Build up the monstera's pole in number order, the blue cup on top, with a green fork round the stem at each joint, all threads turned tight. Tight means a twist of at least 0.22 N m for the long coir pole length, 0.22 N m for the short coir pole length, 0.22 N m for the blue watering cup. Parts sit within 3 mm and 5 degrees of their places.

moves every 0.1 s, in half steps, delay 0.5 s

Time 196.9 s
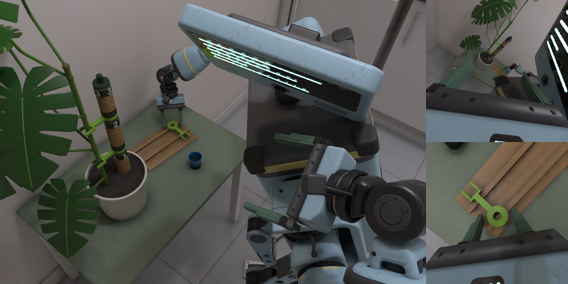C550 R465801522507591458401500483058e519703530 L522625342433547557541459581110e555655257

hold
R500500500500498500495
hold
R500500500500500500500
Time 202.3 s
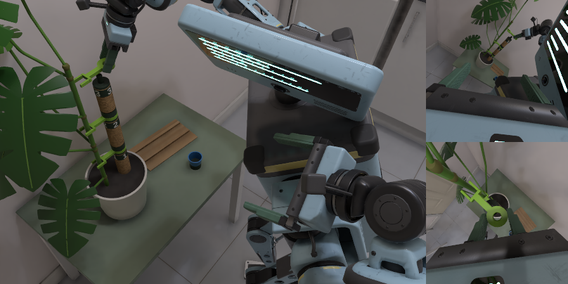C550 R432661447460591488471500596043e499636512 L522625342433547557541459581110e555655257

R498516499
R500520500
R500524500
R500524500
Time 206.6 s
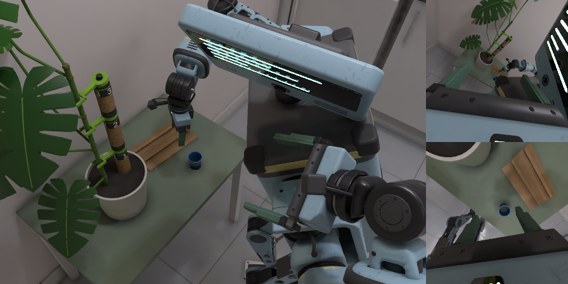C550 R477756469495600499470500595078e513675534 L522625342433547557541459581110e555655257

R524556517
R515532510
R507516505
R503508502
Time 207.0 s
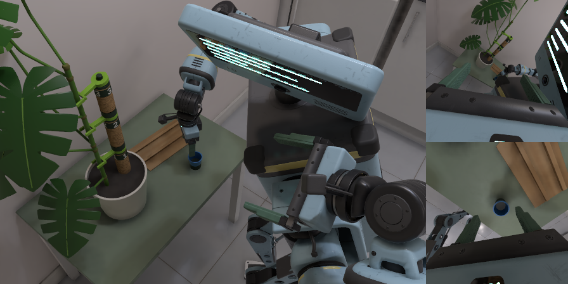C550 R485776474499600500469500595078e515683534 L522625342433547557541459581110e555655257

hold
hold
R500500500
hold
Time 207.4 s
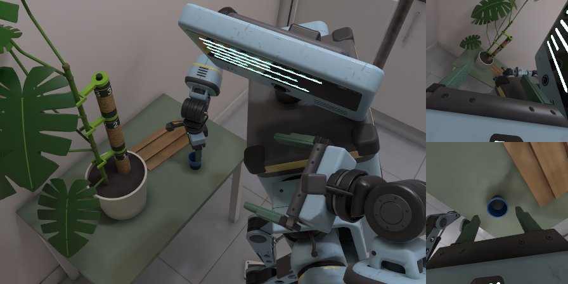C550 R489785476500600500469500595078e517688535 L522625342433547557541459581110e555655257

hold
R498516499501502498500
R497534500
R497542500503500500500
R500544500e484518484
R500546500500500500500
R499544502
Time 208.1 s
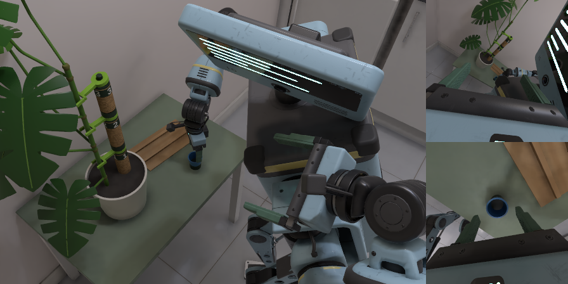C550 R489786476500600500470500595078e517689534 L522625342433547557541459581110e555655257

R500536500
R500526500
R500514500
hold
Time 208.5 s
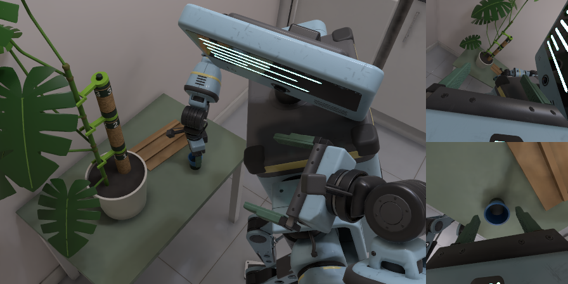C550 R489795476501600501470499595078e514693531 L522625342433547557541459581110e555655257

hold
R500500500500500500473
hold
hold
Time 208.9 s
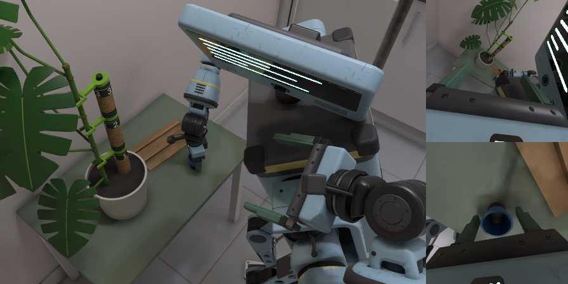C550 R489802476501600501470499595078e514697529 L522625342433547557541459581110e555655257

hold
hold
R500500500500500500495
hold
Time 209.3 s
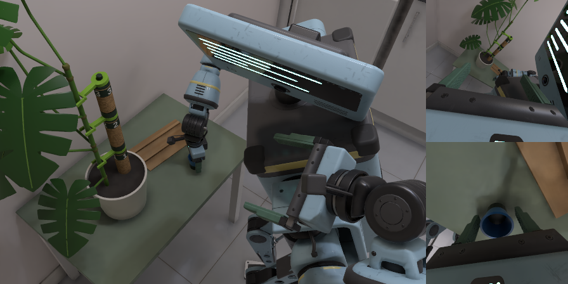C550 R489802476501600501470499595061e514697529 L522625342433547557541459581110e555655257

hold
R500478500
R498450499499500502500
R495424497e509458521
R492408497e508448523
R486402495e508448520
R480400493e506452516
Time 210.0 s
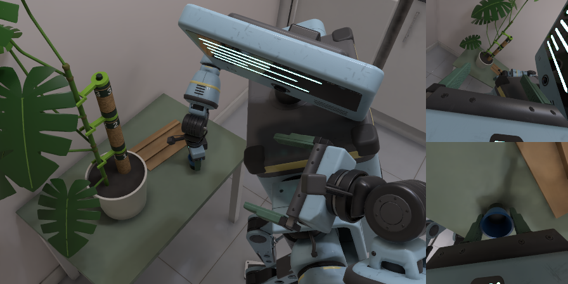C550 R489801476501600501470499595055e514696530 L522625342433547557541459581110e555655257

R477400491e502454511
R474400491e498458506
R473400490e497456505
R473402490e494458501
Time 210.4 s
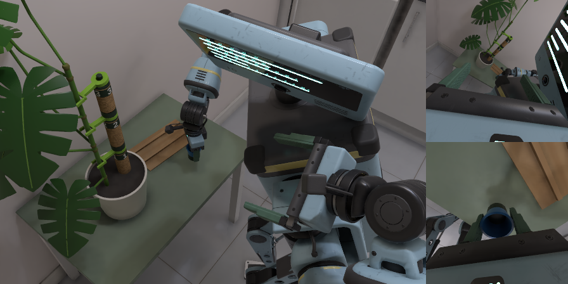C550 R487782476500600500470500595055e516686534 L522625342433547557541459581110e555655257

R470404491500498500500e492458497
R470402491e492456497
R471402489e492458497
R471402489e489458492
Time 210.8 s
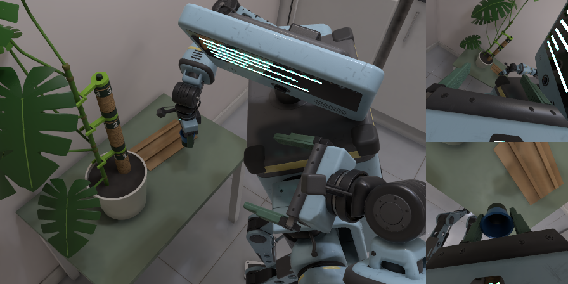C550 R481759474500600500470500595055e516676536 L522626342433547557541459581110e555655257

R471404489e485460487
R470404491e488458489
R470400491e488456486
R471402489e484456481
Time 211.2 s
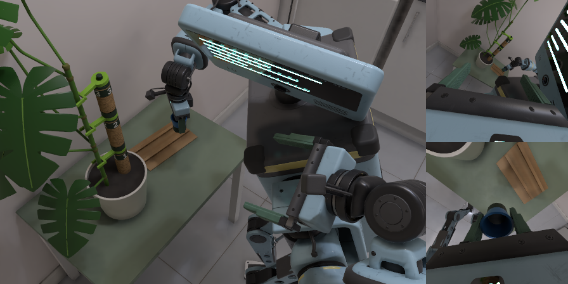C550 R474738472500600500470500595055e515667536 L522625342433547557541459581110e555655257

R468402490
R470404491
R470402491
R468402490
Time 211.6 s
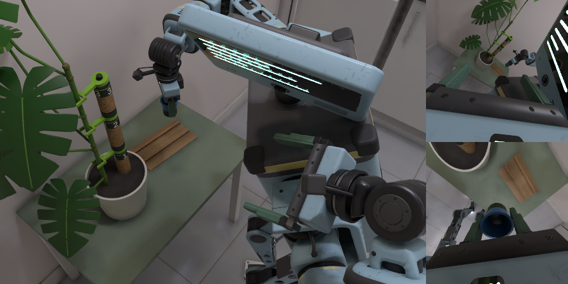C550 R468716469500600500470500595055e512657533 L522625342433547557541459581110e555655257

R465404487e479452463
R462406485
R456408486
R450414484
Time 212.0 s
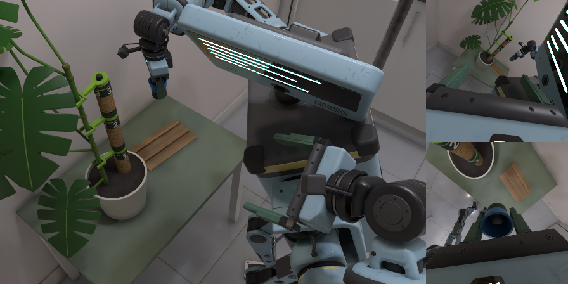C550 R461694467500600500470500595055e508648528 L522625342433547557541459581110e555655257

R439422479e476444434
R429432476e474446423
R423448474499498502500e465468418
R423472474
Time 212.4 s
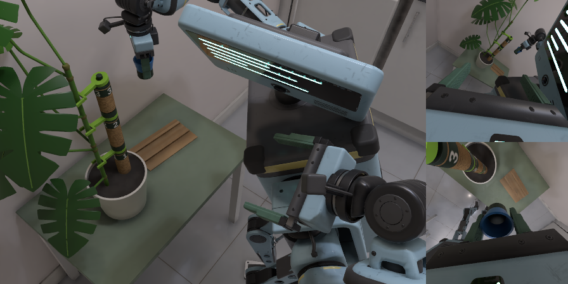C550 R452673464500600500470500595055e503639519 L522625342433547557541459581110e555655257

R437488482
R459496488
R479500495
R491502499
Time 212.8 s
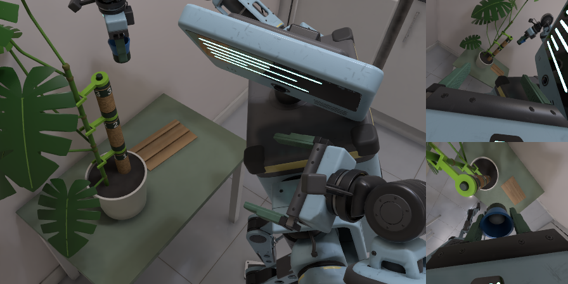C550 R438658459500600500469500595055e496629503 L522625342433547557541459582110e556655257

R496502499
hold
hold
hold
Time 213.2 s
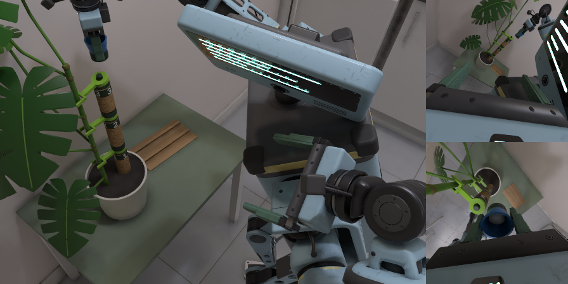C550 R428656457500600500469500595055e491629492 L522625342433547557541459581110e556655257

hold
R503500482
R507502463
R508504451
R508504451
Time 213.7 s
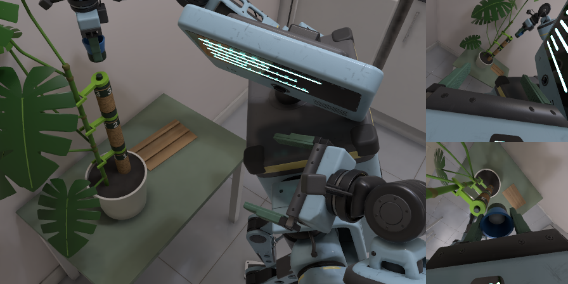C550 R427657456500600500469500595055e491629491 L522625342433547557541459581110e555655257

R507506463
R505508476
R502512487
R502514494
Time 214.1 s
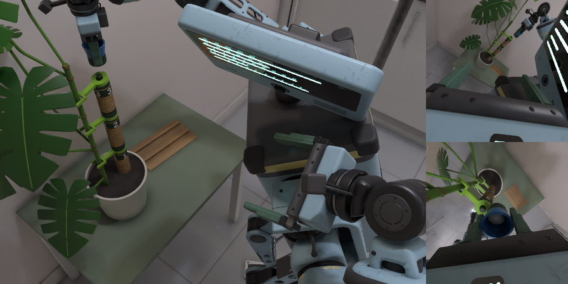C550 R428657450500600500469500595055e490629489 L522625342433547557541459581110e555655257

R501514498
R500512500
R499508502
hold
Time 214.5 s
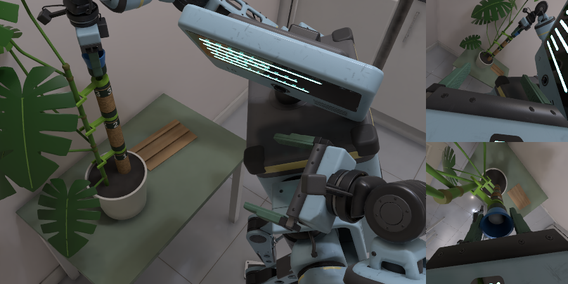C550 R429659444500600500469500595055e489629486 L522625342433547557541459581110e555655257

hold
R500508500501546498500
R500508500500594497500
R500508500500610497500
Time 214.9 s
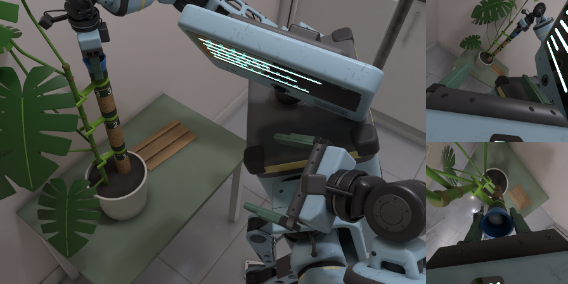C550 R429661443499600500469500595055e489630487 L522625342433547557541459581110e555655257

R500508500500612497500e508486499
R500508500498610499500
R500508500501612498500
R500508500500612497500
R500508500500612497500
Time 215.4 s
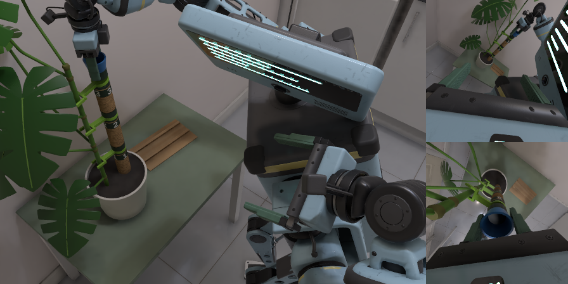C550 R429661443500600500513500599055e489628487 L522625342433547557541459581110e555655257

R500508500500610497500
R500508497500612497500
R500508497500612497500
R500508497500604497500
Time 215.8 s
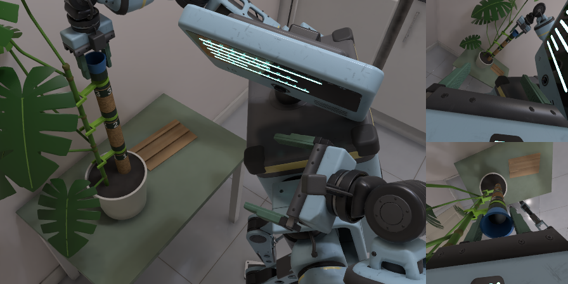C550 R429661443499600500582501557055e491625486 L522625342433547557541459581110e555655257

R501506498500564497500
R501506498500524497500
hold
hold
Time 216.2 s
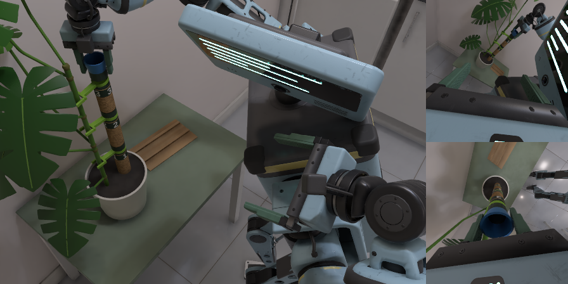C550 R429661443499600500597501478055e493623485 L522625342433547557541459581110e555655257

R500506497501500498513
hold
hold
hold
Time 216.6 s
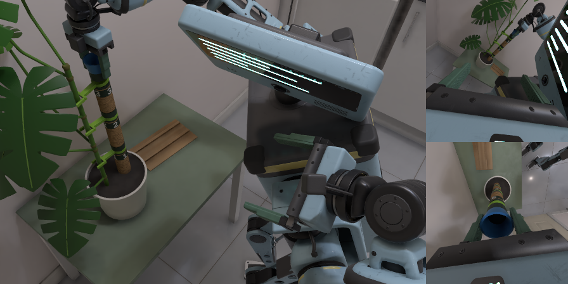C550 R429661443499600500581500442055e493622485 L522625342433547557541459581110e555655257

R502500501500492500500e503494500
R502500501500454500500
R500498500499412502500
R499502502499394502500
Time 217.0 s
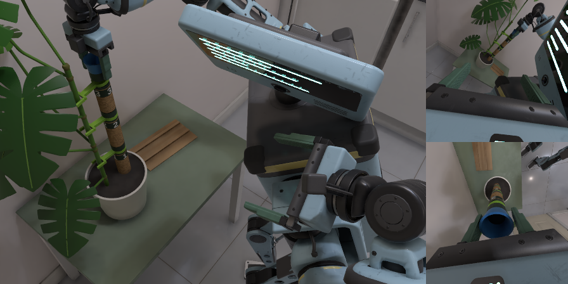C550 R429662443500600500581500442068e493622484 L522625342433547557541459581110e556655257

R499500502502390501500
R499500502502390501500
R500500500500392500500
R500500500500390500500
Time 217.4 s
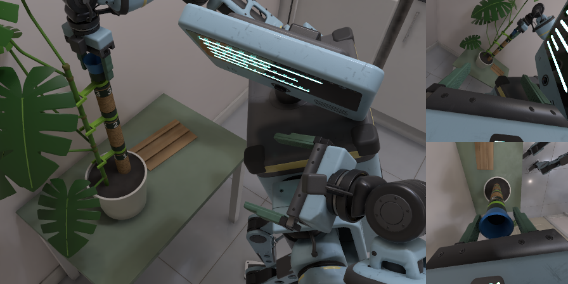C550 R429662443500600500593500463068e493623485 L522625342433547557541459581110e555655257

R500500500500390503500e497508505
R499500502500390503500
R500500500502390501500
R500502500500390500500
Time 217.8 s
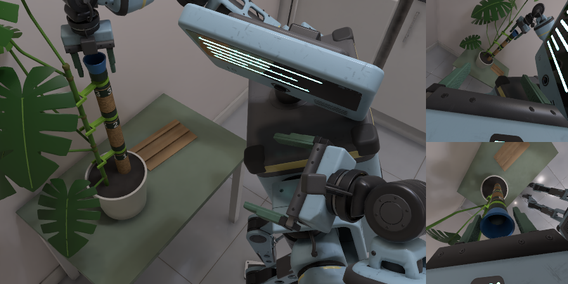C550 R429662443500600500590500543068e491626486 L522625342433547557541459581110e555655257

R500500500500398500500
R500500500500438500500
R500500500500478500500
hold
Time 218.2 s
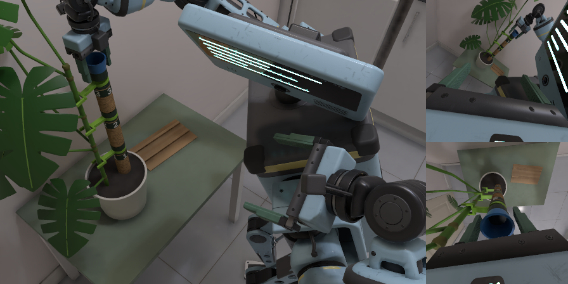C550 R429662443500600500529500596068e489629487 L522625342433547557541459581110e555655257

R500500500500500500484
hold
hold
R500500500500502500494
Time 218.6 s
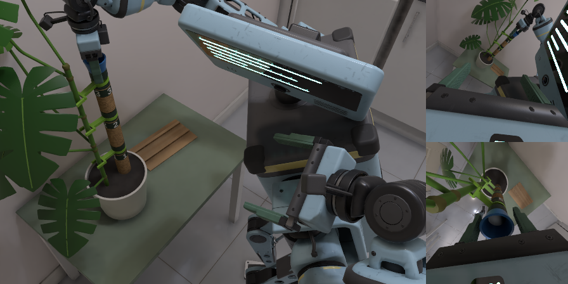C550 R429662443500600500470500595068e488631487 L522625342433547557541459581110e555655257

R500500500500508500500
R500500500500546500500
R500502500500588500500e507484497
R500502500500606500500
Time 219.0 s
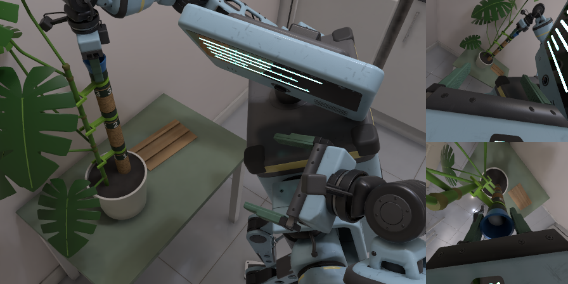C550 R429662443500600500469500595055e488631487 L522625342433547557541459581110e555655257

R500502500498610499500
R500502500498610499500
R500502500498610499500
R501502498498610499500
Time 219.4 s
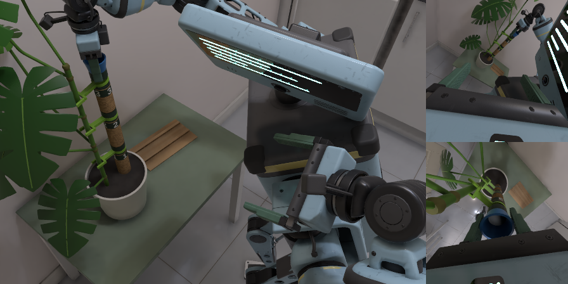C550 R429662443500600500493500600055e489629487 L522625342433547557541459581110e555655257

R501502498498612499500
R500502497500610497500
R500502497500608497500
R498502499500610497500e510484493
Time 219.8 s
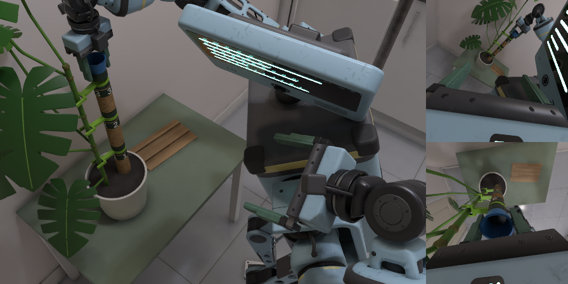C550 R429662444500600500569500573055e491626487 L522625342433547557541459581110e555655257

R498502499500602497500
R498502499501564498500
R500502497501522498513
hold
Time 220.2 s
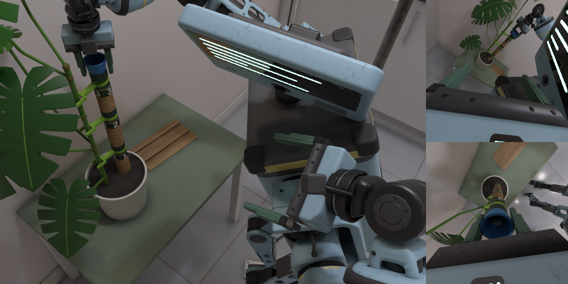C550 R429662444500600500600500498055e492624486 L522625342433547557541459581110e555655257

R500500500
R500498500498500499500
R502498501498492499500
R500500500500454500500
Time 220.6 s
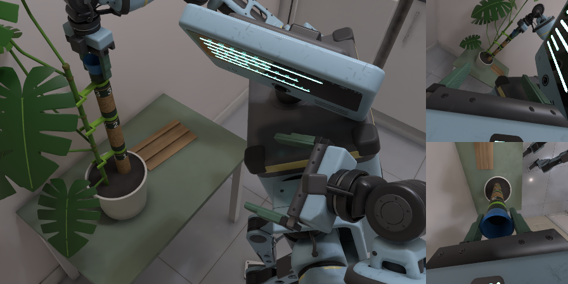C550 R429662444499600500581501442055e493621485 L522625342433547557541459581110e555655257

R499500502500412503500
R499502502500394503500
R500500500502392501500
R500500500502390501500
